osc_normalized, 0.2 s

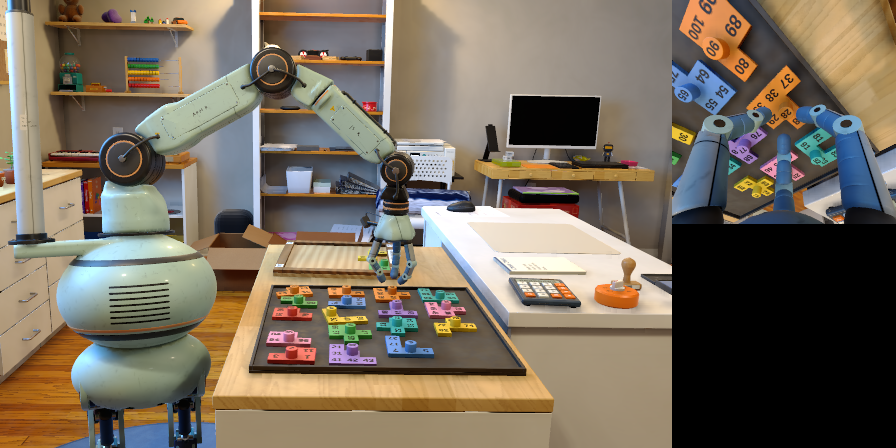R -237 -563 779, 0 1 -100, -2 -100 -1, 33, tips 0 -25 147, 22 12 146, -21 12 147. Base. Camera -1521 -6 1197, 93 -30 -21, -30 -95 2

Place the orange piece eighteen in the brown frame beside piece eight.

[-0.001, -0.017, -0.063, 0.000, -0.001, 0.013, 0.70, 0.000, 0.038, -0.012, -0.043, -0.024, -0.018, 0.046, -0.026, -0.019, 0.000, 0.000, 0.000]
